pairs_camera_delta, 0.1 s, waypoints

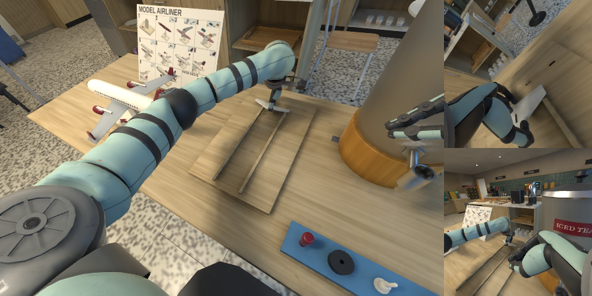R 221 -26 236, -62 24 75, 36 -76 54, 0, tips 11 34 103, 19 40 105, 3 41 105. L 174 -138 658, -7 79 61, -34 56 -76, 23, tips 14 -14 91, 13 -63 92, 5 -37 62. Base. Head 32 42. Camera 471, -11 -61 -79

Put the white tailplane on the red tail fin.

R: position x=+0 y=+0 z=+0 rotation rx=+0.3 ry=+0.4 rz=+0.5 thumb thumb_x=+1 thumb_y=+3 thumb_z=+0 index index_x=+0 index_y=+1 index_z=+0 middle middle_x=+1 middle_y=+0 middle_z=+0 | L: position x=+0 y=+1 z=+0 rotation rx=-0.1 ry=-0.5 rz=+0.4 grip=-3 thumb thumb_x=+0 thumb_y=-3 thumb_z=-1 index index_x=+0 index_y=+4 index_z=-2 middle middle_x=+0 middle_y=+0 middle_z=-5 | base forward=+0 left=-1 turn_left=+0.0 | head pan=-0.1 tilt=+0.0
